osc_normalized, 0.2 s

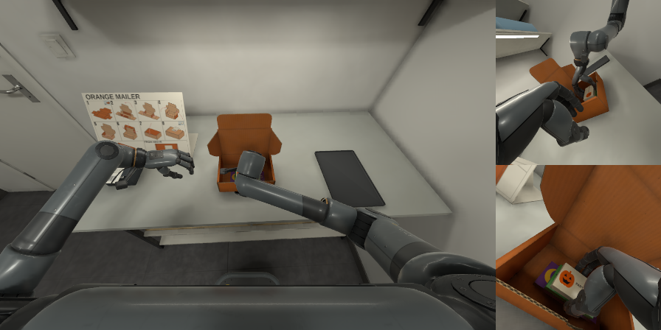R 535 7 866, 0 0 -100, 100 2 0, 61, tips 17 7 124, 27 85 125, 6 85 124, -16 86 121. L 477 232 947, 12 -32 -94, -32 88 -34, 29, tips 17 -24 123, 26 -70 124, 6 -70 125, -15 -70 121. Base. Head 0 52. Camera 125 0 1444, 62 0 -79, 0 -100 0

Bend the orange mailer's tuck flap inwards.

[0.000, 0.000, 0.067, 0.000, 0.000, 0.000, -0.26, 0.000, 0.000, 0.000, 0.000, 0.000, 0.000, 0.000, 0.000, 0.000, 0.000, 0.000, 0.000, 0.004, -0.005, 0.015, 0.000, 0.000, 0.014, 0.36, 0.000, 0.000, 0.000, 0.000, 0.000, 0.000, 0.000, -0.006, 0.000, 0.000, -0.006, 0.000, 0.000, 0.000, 0.000, 0.000, 0.000]
